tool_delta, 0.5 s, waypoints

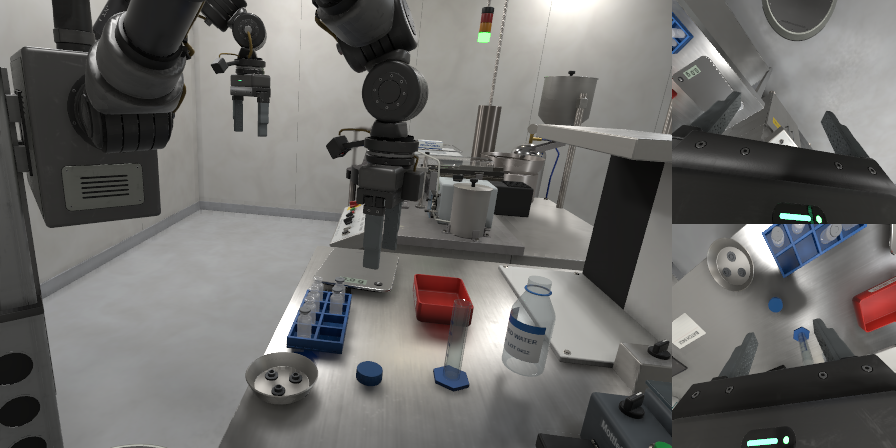R 75 197 552, 0 100 0, 39 0 92, 76. L -198 79 1016, 0 100 0, -62 0 78, 110. Camera 387, 2 28 96, 100 -6 0

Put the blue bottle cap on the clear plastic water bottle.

R496481566500500384491 L500500500
